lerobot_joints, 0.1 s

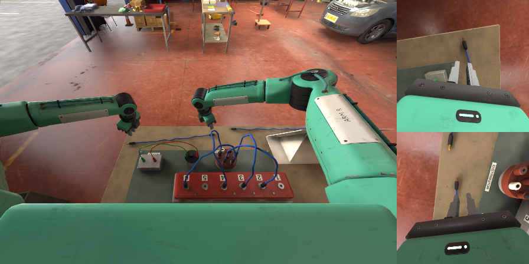R joints 89 14 -111 86 82 -83 -39, 610 -68 138, 6 -28 -96, -93 -37 5, 17. L joints 88 54 -108 106 71 -83 -53, 558 358 147, 4 28 -96, 95 -31 -5, 17. Torso joints 778. Base. Head 0 53. Camera 131 2 711, 60 0 -80, 0 -100 0
{"right_j1.pos": 89.0, "right_j2.pos": 14.4, "right_j3.pos": -111.0, "right_j4.pos": 85.6, "right_j5.pos": 82.0, "right_j6.pos": -82.9, "right_j7.pos": -38.5, "right_grip.pos": 16, "left_j1.pos": 87.8, "left_j2.pos": 54.4, "left_j3.pos": -108.4, "left_j4.pos": 105.8, "left_j5.pos": 71.3, "left_j6.pos": -82.7, "left_j7.pos": -52.8, "left_grip.pos": 16, "t1.pos": 778.4, "forward.pos": 0.0, "left.pos": 0.0, "turn_left.pos": 0.0, "pan.pos": 0.0, "tilt.pos": 52.7}

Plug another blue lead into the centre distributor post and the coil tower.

{"right_j1.pos": 88.0, "right_j2.pos": 8.6, "right_j3.pos": -114.9, "right_j4.pos": 79.5, "right_j5.pos": 78.9, "right_j6.pos": -87.9, "right_j7.pos": -33.4, "right_grip.pos": 40, "left_j1.pos": 86.3, "left_j2.pos": 49.8, "left_j3.pos": -111.1, "left_j4.pos": 102.5, "left_j5.pos": 64.7, "left_j6.pos": -88.2, "left_j7.pos": -42.0, "left_grip.pos": 40, "t1.pos": 778.4, "forward.pos": 0.0, "left.pos": 0.3, "turn_left.pos": 0.0, "pan.pos": 0.0, "tilt.pos": 52.6}
